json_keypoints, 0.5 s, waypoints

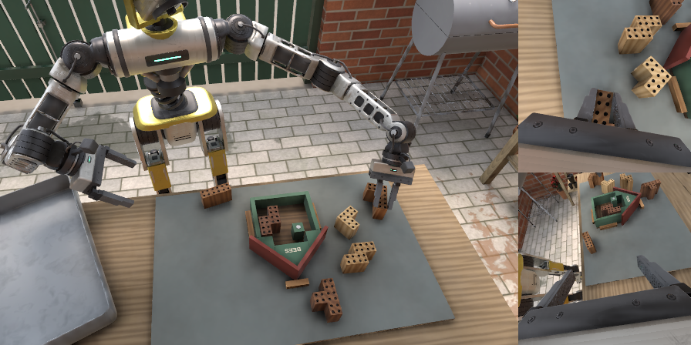R 422 -167 239, 12 71 -70, 99 -17 -1, 110. L 587 483 75, 49 -30 -82, -53 -85 0, 28. Base. Camera 1018 -58 916, -60 22 -77, 33 94 2
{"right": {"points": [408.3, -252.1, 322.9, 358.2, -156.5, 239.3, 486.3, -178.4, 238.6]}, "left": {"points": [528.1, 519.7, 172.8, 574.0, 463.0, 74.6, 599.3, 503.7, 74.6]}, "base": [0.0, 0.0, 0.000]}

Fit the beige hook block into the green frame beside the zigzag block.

{"right": {"points": [408.4, -252.1, 322.9, 358.3, -156.5, 239.4, 486.4, -178.4, 238.6]}, "left": {"points": [521.6, 506.5, 215.7, 581.7, 471.2, 117.4, 589.4, 490.3, 117.4]}}
